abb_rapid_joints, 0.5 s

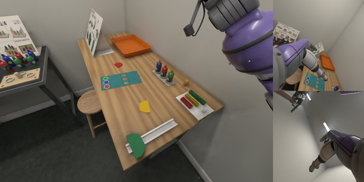R joints 82 55 -29 116 -3 4 27, 561 -143 1317, 92 32 22, -38 66 65, 72, tips 15 -12 123, 15 106 124, 6 44 75, -10 40 66. L joints 99 44 -16 136 53 -100 109, 481 142 1269, 55 -71 -43, -82 -56 -13, 72, tips 15 12 123, 15 -106 124, 6 -44 75, -10 -41 66. Torso joints 389. Base. Head -11 48. Camera 177 -16 1266, 65 -13 -74, -20 -98 0
T_ROB_R: MoveAbsJ [82.5,55.4,-28.8,116.4,-3.3,3.5,26.5], vmax, fine, tool0;
T_ROB_R: g_MoveTo 71.9;
T_ROB_R: Set_thumb [15.1,-12.2,123.0];
T_ROB_R: Set_index [15.3,105.6,123.7];
T_ROB_R: Set_middle [6.0,43.7,74.6];
T_ROB_R: Set_ring [-10.1,39.9,66.1];
T_ROB_L: MoveAbsJ [98.9,43.9,-15.9,136.1,53.4,-100.2,109.2], vmax, fine, tool0;
T_ROB_L: g_MoveTo 72.0;
T_ROB_L: Set_thumb [15.1,12.3,123.0];
T_ROB_L: Set_index [15.4,-105.5,123.8];
T_ROB_L: Set_middle [6.0,-43.8,74.7];
T_ROB_L: Set_ring [-10.1,-40.6,65.8];
Set_torso [389.1];
Set_base [0.0,0.0,0.0];
Set_head [-11.5,48.1];

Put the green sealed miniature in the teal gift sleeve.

T_ROB_R: MoveAbsJ [66.7,57.9,-18.7,113.0,26.6,-31.1,50.8], vmax, fine, tool0;
T_ROB_R: Set_thumb [14.9,-12.0,123.1];
T_ROB_R: Set_index [15.4,105.7,124.1];
T_ROB_R: Set_middle [5.9,43.4,74.6];
T_ROB_R: Set_ring [-10.1,39.5,66.7];
T_ROB_L: MoveAbsJ [99.0,43.9,-15.9,136.1,53.4,-100.2,109.2], vmax, fine, tool0;
T_ROB_L: Set_thumb [15.0,12.0,123.1];
T_ROB_L: Set_index [15.4,-105.7,124.1];
T_ROB_L: Set_middle [5.9,-43.6,75.0];
Set_base [0.0,0.2,0.0];
